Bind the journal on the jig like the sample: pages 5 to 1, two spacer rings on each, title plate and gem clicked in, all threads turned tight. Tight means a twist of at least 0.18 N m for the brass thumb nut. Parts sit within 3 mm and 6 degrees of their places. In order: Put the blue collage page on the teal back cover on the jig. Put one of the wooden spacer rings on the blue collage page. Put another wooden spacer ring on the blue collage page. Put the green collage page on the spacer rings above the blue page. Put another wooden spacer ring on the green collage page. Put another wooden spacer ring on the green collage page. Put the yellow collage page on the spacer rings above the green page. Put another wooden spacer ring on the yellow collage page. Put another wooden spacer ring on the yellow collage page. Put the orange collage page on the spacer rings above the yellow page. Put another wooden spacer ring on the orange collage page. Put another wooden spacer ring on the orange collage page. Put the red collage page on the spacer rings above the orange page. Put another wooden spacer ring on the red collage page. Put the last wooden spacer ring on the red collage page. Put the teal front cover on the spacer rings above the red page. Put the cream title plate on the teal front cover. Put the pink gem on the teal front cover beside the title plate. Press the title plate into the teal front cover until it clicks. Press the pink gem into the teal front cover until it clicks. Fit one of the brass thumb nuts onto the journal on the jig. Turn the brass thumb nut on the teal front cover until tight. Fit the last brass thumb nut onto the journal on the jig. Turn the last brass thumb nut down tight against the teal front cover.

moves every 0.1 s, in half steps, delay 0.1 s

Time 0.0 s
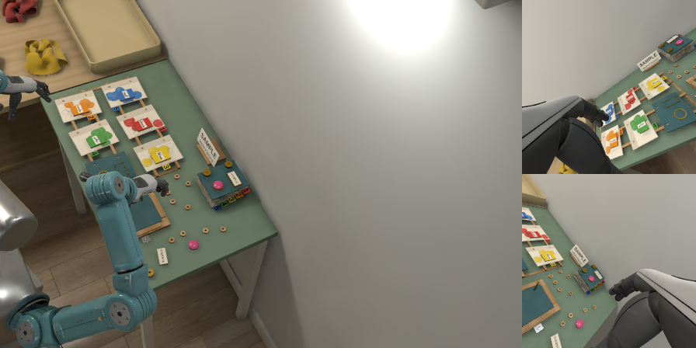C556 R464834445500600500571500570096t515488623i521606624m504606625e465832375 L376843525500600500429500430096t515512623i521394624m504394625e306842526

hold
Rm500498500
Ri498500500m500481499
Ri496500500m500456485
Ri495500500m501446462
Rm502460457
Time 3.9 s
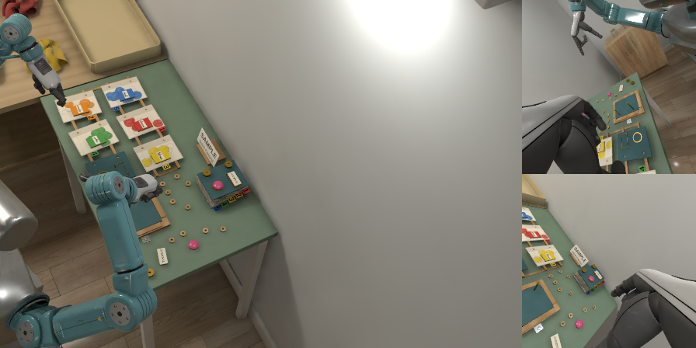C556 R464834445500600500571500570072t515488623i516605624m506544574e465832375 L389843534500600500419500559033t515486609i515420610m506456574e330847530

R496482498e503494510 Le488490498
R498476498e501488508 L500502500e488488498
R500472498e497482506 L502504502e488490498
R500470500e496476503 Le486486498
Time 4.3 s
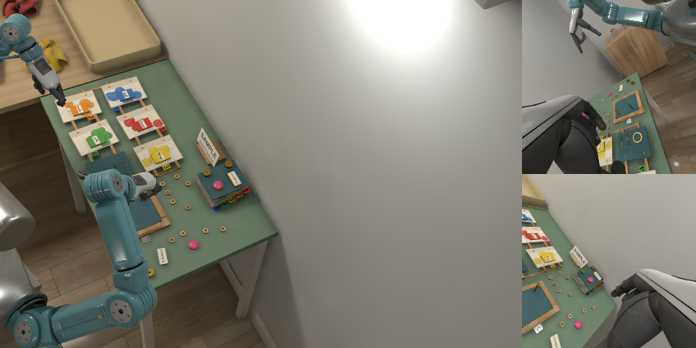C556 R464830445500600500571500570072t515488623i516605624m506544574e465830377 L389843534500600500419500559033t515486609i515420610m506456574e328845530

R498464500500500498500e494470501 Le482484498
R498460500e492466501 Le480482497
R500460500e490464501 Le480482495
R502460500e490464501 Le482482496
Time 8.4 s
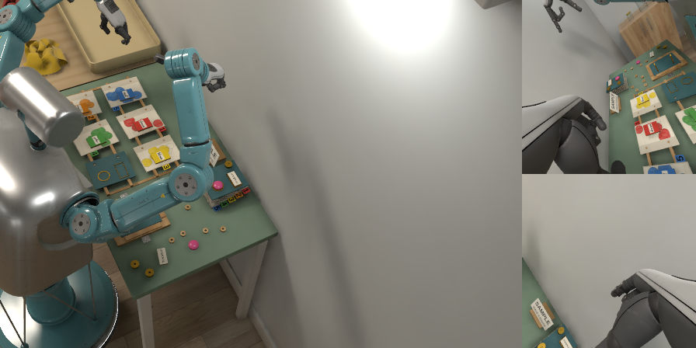C556 R501801513500600500571500570072t515488623i516606624m506544574e495804445 L426843601500600500419500559033t515486609i515420610m506456574e353830593

hold
hold
hold
L502534502500508500500
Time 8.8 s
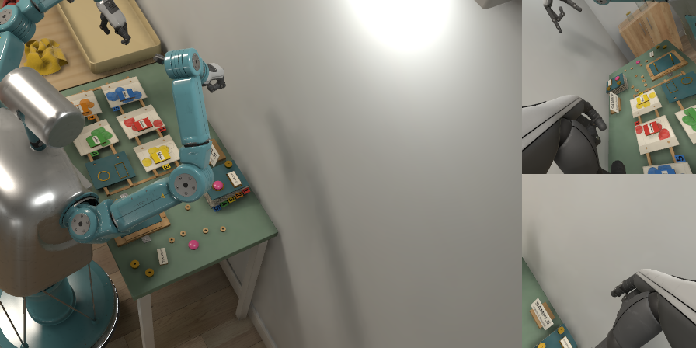C556 R502801513500600500571500570072t515488623i516606624m506544574e495804445 L426843601500600500419500559033t515486609i515420610m506456574e353830593

L505570505500514500500
L507596507500520500500
L509606507500522500500
L509612505500524500500e507544505
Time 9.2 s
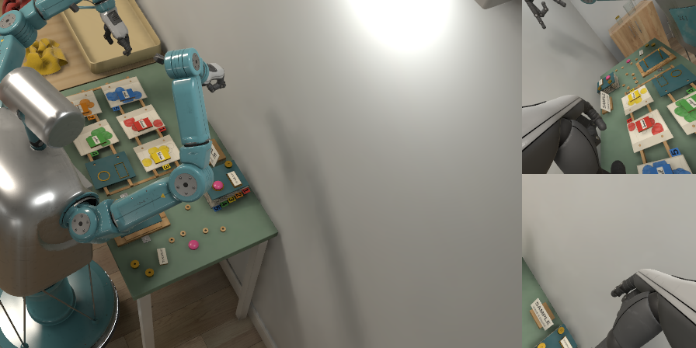C556 R502801513500600500571500570072t515488623i516606624m506544574e495804445 L428858602500600500426500567033t515486609i515420610m506456574e353836594

L509614505500524500500
L509614507500524500500
L509614507500524500500
L509614507500524500500
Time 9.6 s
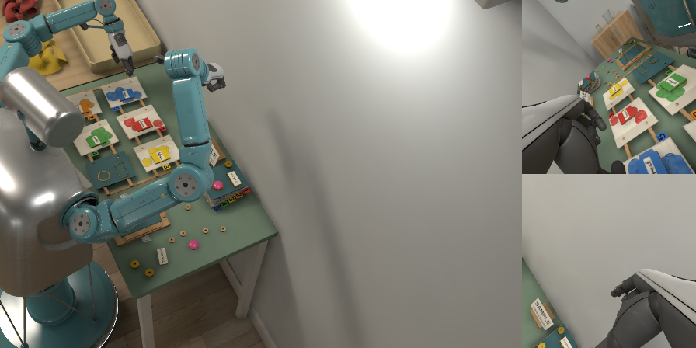C556 R502801513500600500571500570072t515488623i516606624m506544574e495804445 L430882604500600500439500579033t515486609i515420610m506456574e355846595

L507610507500524500500e529540492
L507596505502520500500
L506576503502516498500
L504544502
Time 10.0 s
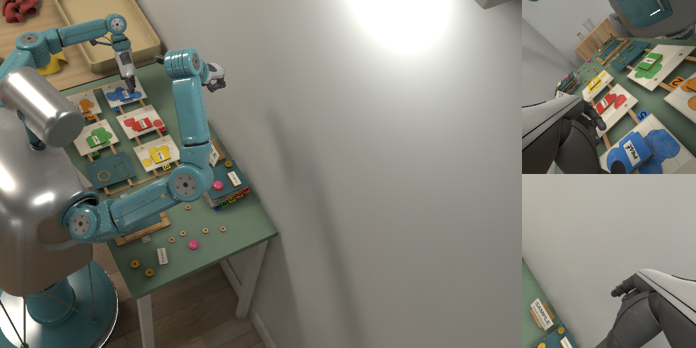C556 R502801513500600500571500570072t515488623i516606624m506544574e495804445 L431904605500600500452500588033t515486609i515420610m506456574e362855593

L502516502
L500500500
hold
hold
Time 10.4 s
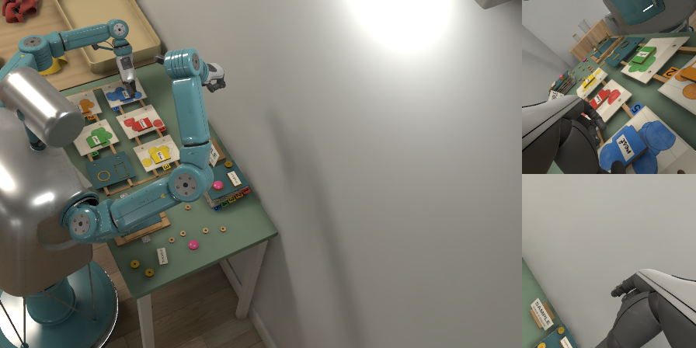C556 R502801513500600500571500570072t515488623i516606624m506544574e495804445 L431908605500600500454500589033t515486609i515420610m506456574e364858593

L496510499
L490522499
L490528499
L494526499
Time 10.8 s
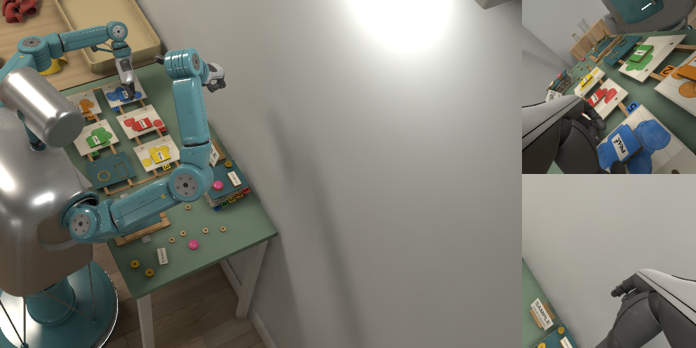C556 R502801513500600500571500570072t515488623i516606624m506544574e495804445 L430911605500600500454500589033t515486609i515420610m506456574e362859593

L498522498
L500520500
L500512500
hold
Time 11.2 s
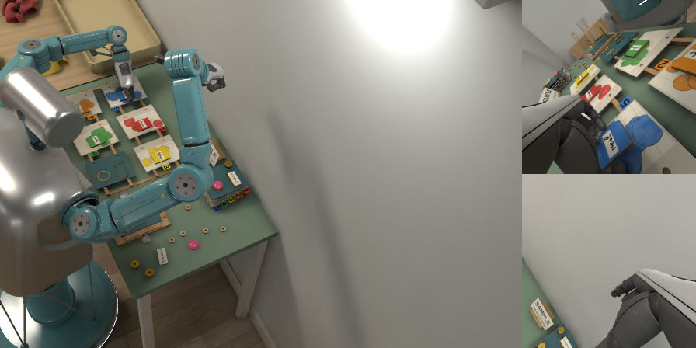C556 R502801513500600500571500570072t515488623i516606624m506544574e495804445 L430915605500600500454500589033t515486609i515420609m506456574e362861592

Lt501497498i501503498
Lt501494498i501505498
hold
R500500500 Lt501495499i501505500
Lt500496500i500505500
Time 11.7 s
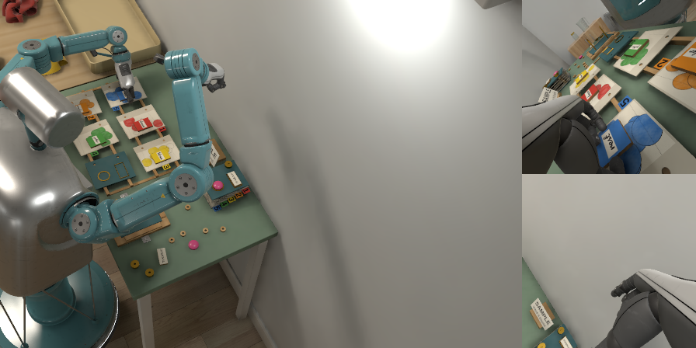C556 R502801513500600500571500570072t515488623i516606624m506544574e495804445 L430915605500600500454500589026t516482607i516424607m506456574e362862592

Lt500501500i500502500
Lt500498499i500503499m500500499
Lt500493498i501507497m500500497
Lt501488497i502510496
Lm500500497
Lt501488497i502511496m500500497
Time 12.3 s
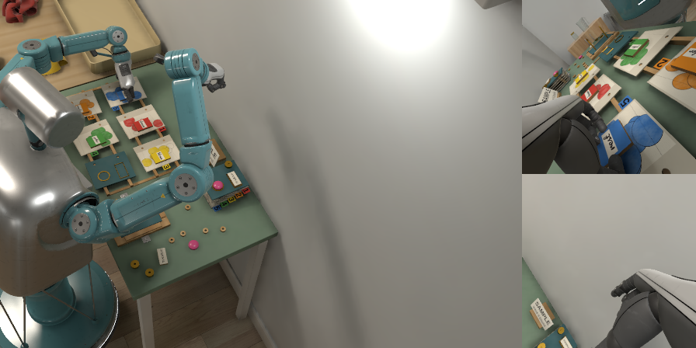C556 R502801513500600500571500570072t515488623i516606624m506544574e495804445 L430915605500600500454500589023t516480606i517427607m506456571e362862592

Lm500500497
Lm500500497
Lt501488497m500500497
L500496500
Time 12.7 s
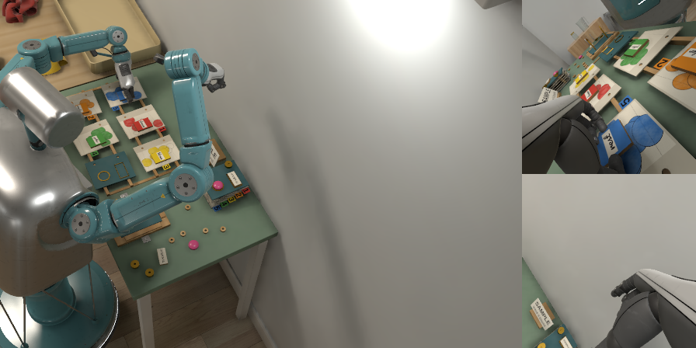C556 R502801513500600500571500570072t515488623i516606624m506544574e495804445 L430915605500600500454500589023t516479606i517427607m506456567e362861592

L500488500m500500497
L500474500
L500462500
L500446500m500499498
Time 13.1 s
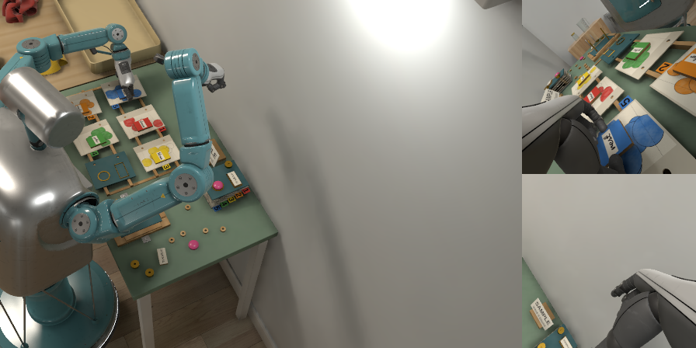C556 R502801513500600500571500570072t515488623i516606624m506544574e495804445 L430912605500600500454500589023t516480607i517427607m506456564e362861593

L500430500e499464506
L500424500e499460506
L500434500
L500458500
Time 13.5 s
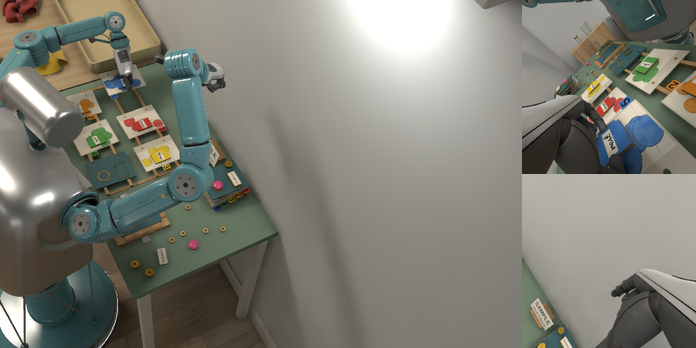C556 R502801513500600500571500570072t515488623i516606624m506544574e495804445 L430898605500600500454500589023t516480607i517427607m506455562e361854594

L500480500
hold
hold
hold
B498497500
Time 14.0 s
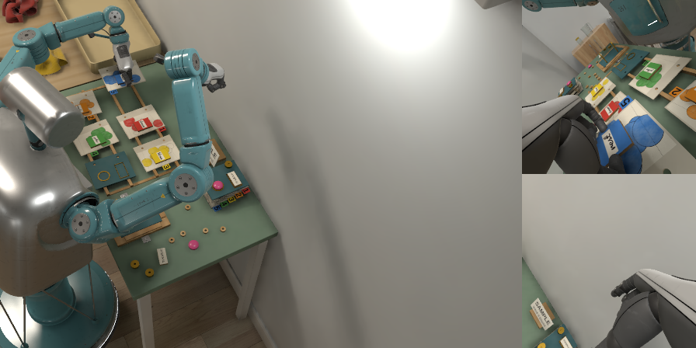C556 R502801513500600500571500570072t515488623i516606624m506544574e495804445 L430894605500600500454500589023t516480607i517427607m506455562e361852594

B495489500
B490478500
B485467499
L502498496 B481457499
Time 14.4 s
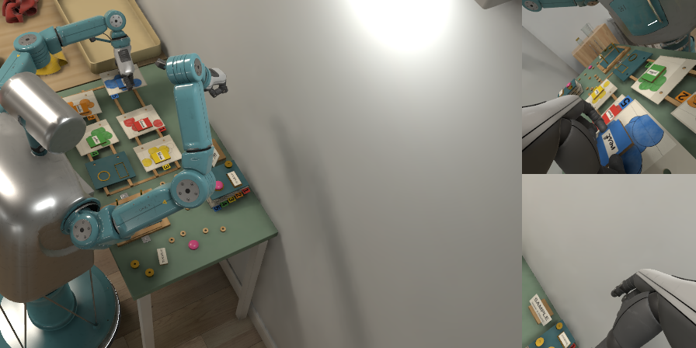C556 R504801507500600500571500570072t515488623i516606624m506544574e497804441 L432894598500600500454500589023t516480607i517427607m506455562e363852589

B478450499
B475445500
B474443500
B474443499
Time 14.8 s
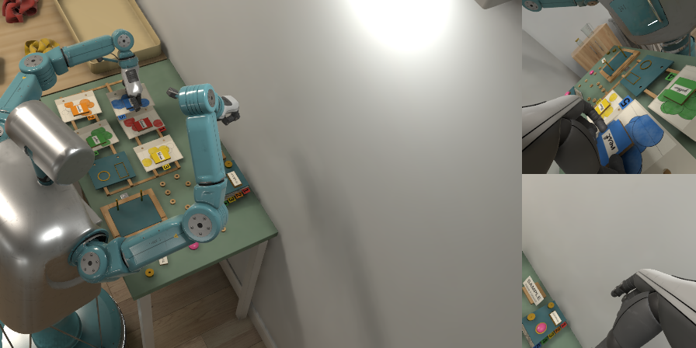C556 R513801483500600500571500570072t515488623i516606624m506544574e505804419 L441894575500600500454500589023t516480607i517427607m506455562e371852567

B476446499
B479452499
B482459500
B486469500
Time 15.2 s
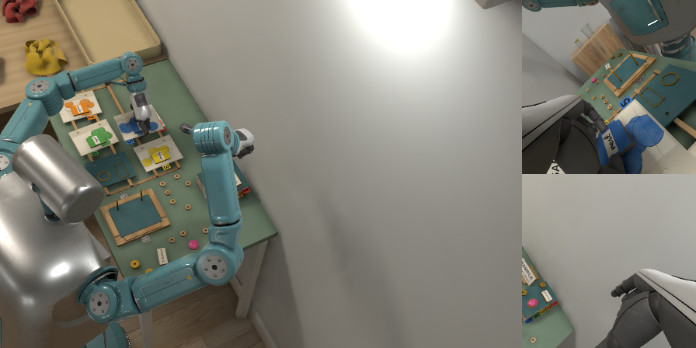C556 R522801459500600500571500570072t515488623i516606624m506544574e514804394 L451894551500600500455500589023t516480607i517427607m506455562e381852543

B491479500
B496491500
hold
hold
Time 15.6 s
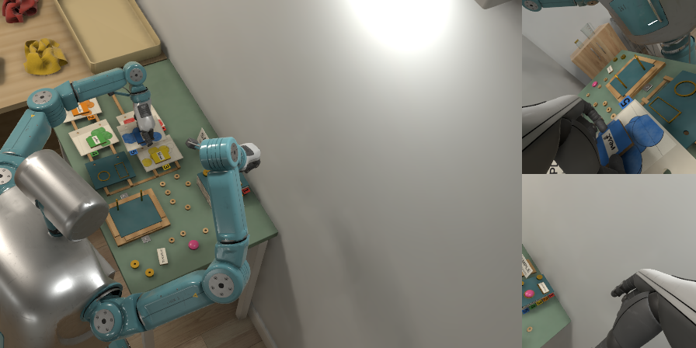C556 R525801451500600500571500570072t515488623i516606624m506544574e518804383 L453894543500600500455500589023t516480607i517427607m506455562e385852532

hold
hold
hold
hold
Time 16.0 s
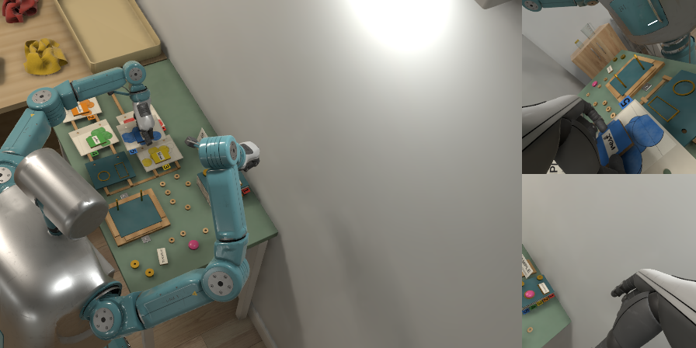C556 R525801452500600500571500570072t515488623i516606624m506544574e518804384 L453894544500600500454500589023t516480607i517427607m506455562e384852533

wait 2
R508522483e510508469 L502498470
R516548468500502500500e518516438 L504496438
R526566451e521526414 L505492412500498502500
R529576445500502500500e520534410 L504492402
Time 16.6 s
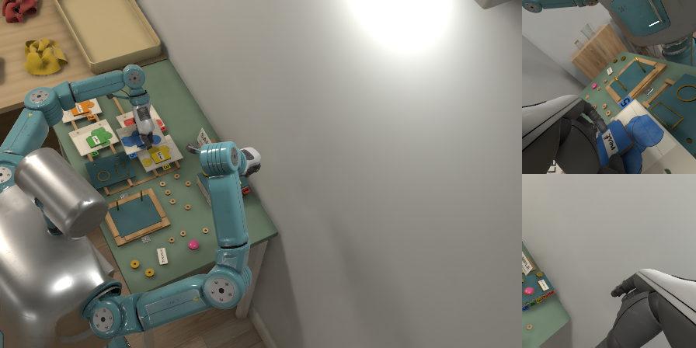C556 R526806448500600500572500570072t515488623i516606624m506544574e520806378 L453894538500600500455500589023t516480607i517427607m506455562e382852533

R529582443500504500500e521548418 L505494398
R529584445e518556424 L505494396498498500500
R529582445500504502500 L505494396
R529582443 L505496396498498502500
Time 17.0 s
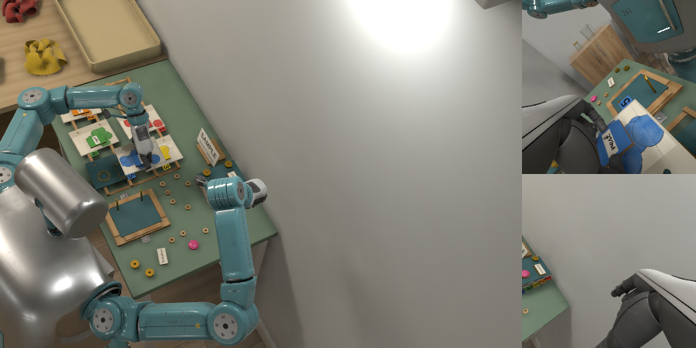C556 R532823437500600500573500568072t515488623i516606624m506544574e524815360 L455892516500600501453499588023t516480607i517427607m506455562e377853534

R529582443500502500500 L505498396t502488496i501511497
R531582444500502500500 L505498396
R529582445500504500500 L505498394498498500500e527496497
R529582445500504500500 L507502396e533494496
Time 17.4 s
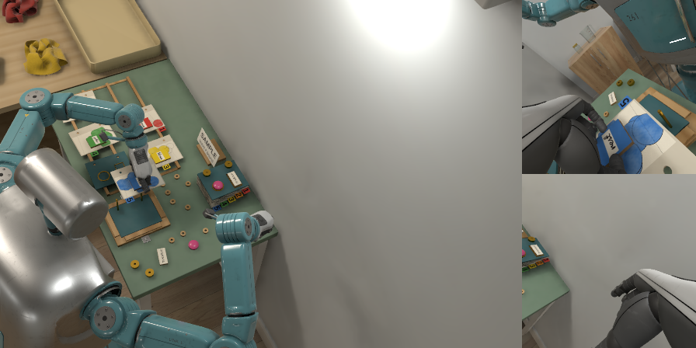C556 R538840425500600500574500567072t515488623i516606624m506544574e524828345 L455891494499600500452499588023t517479607i517427607m506455562e379853533

R529582445 L506506408498498500500
R529582445500504500500 L504510422
R527584447 L502516452
R526582451 L501520480
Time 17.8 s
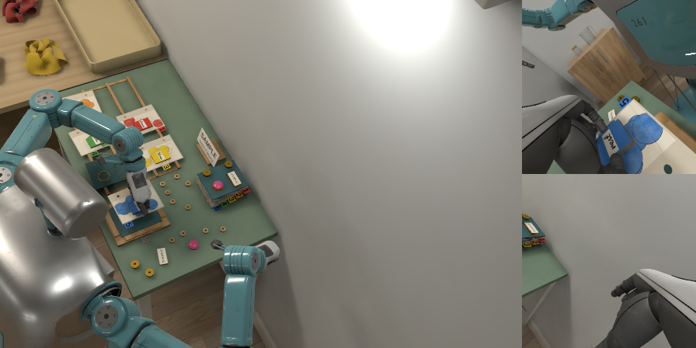C556 R544858413500600500576500565072t515488623i516606624m506544574e518838331 L457892475499600500451500587023t518479607i517427608m506455562e387853532

R521572460500502500500 L501514496
R516558470
R508534483 L500502500
hold
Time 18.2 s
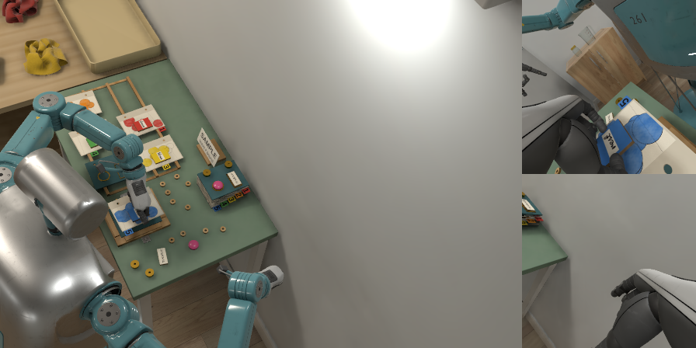C556 R549873405500600500577500564072t515488623i516606624m506544574e511844321 L457895472499600499451500587023t518479607i517427608m506455562e388855532

hold
hold
L500498500500500502500
L500500502
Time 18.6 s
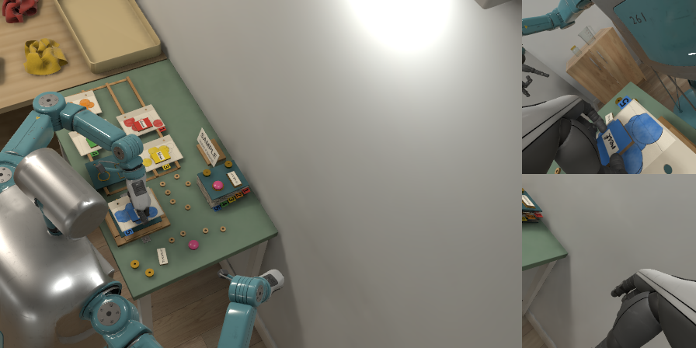C556 R549874404500600500577500564072t515488623i516606624m506544574e511845320 L457895472499600499451500587023t518479607i517427608m506455562e388855532

L497502510500502500500
L492504519500504500500
L489506525502504500500t500488496
L489506525502504500500
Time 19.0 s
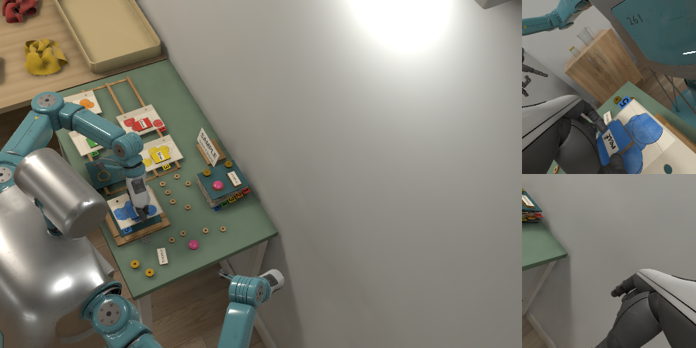C556 R549874404500600500577500564072t515488623i516606624m506544574e511845320 L456896475498600499453500588023t518479607i517427608m506455562e386855532

L494506515
L497506506
L500506500
L500506500
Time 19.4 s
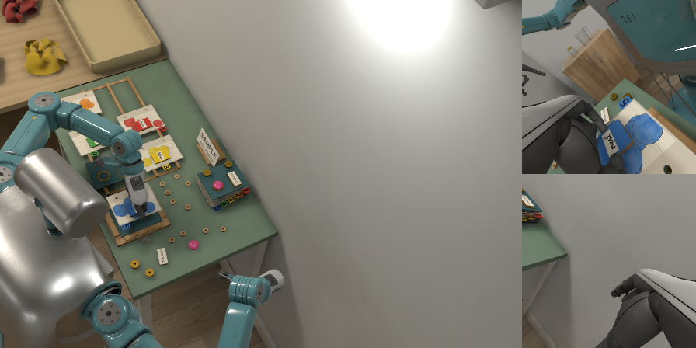C556 R549874404500600500577500564072t515488623i516606624m506544574e511845320 L454897477498600500454499589023t517479607i517427608m506455562e384856532

L500506500
L500508500
hold
hold
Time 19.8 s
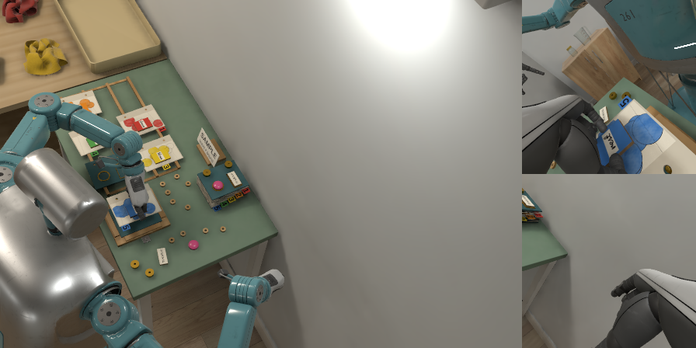C556 R549874404500600500577500564072t515488623i516606624m506544574e511845320 L454899477498600500454499589023t517479607i517427608m506455562e384856532

hold
L500516500
L500534500
L500544500
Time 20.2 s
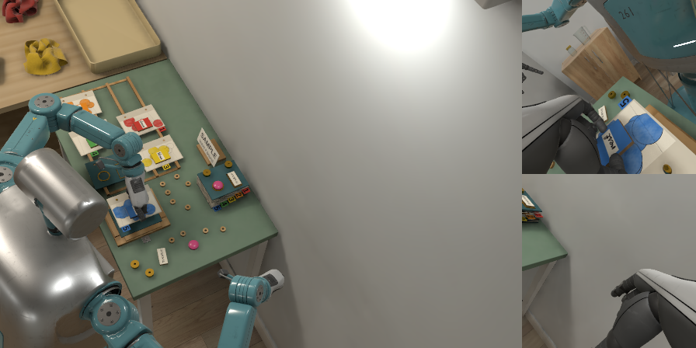C556 R549874404500600500577500564072t515488623i516606624m506544574e511845320 L454901477498600500454499589023t517479607i517427608m506455562e384857532

L500542500e496514499
L500540500
L500538500
R500500500 L500532500t499488496i502512496
